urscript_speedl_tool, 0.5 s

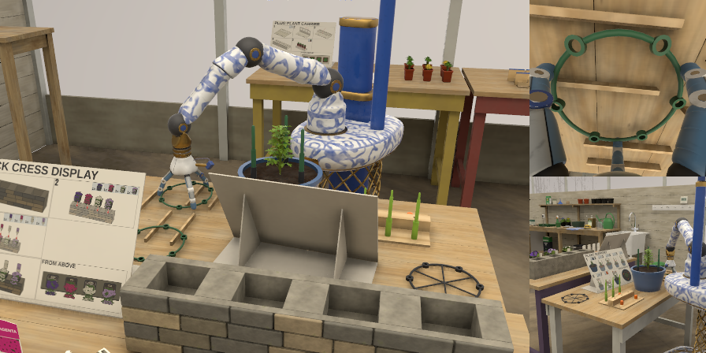R -263 751 1624, 3 100 4, -63 5 -78, 142, tips 0 -93 140, 81 47 139, -81 47 139. Base. Camera 769, 0 39 92, 100 0 0

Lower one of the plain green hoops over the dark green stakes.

speedl(in_tool([0.000, -0.001, -0.023, 0.00, 0.00, 0.00]), a=5)
rq_move(0)
set_thumb([0.000, 0.000, 0.000])
set_index([0.000, 0.000, 0.000])
set_middle([0.000, 0.000, 0.000])
set_base([0.000, 0.000, 0.000])
